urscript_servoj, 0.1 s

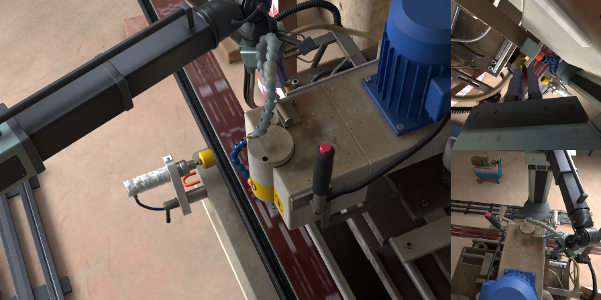R joints -15 162 162 -20 -87 59, 774 131 1150, 14 -31 -94, -70 -70 13, 10. Torso joints 851. Base. Camera 414 -734 2308, 15 54 -83, 93 -37 -8
servoj([-0.2637, 0.162, 0.162, -0.3469, -1.5182, 1.0316])
rq_move(228)
set_torso([0.851])
set_base([0.000, 0.000, 0.0000])

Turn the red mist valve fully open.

servoj([-0.2657, 0.163, 0.163, -0.3514, -1.5126, 1.2224])
rq_move(255)
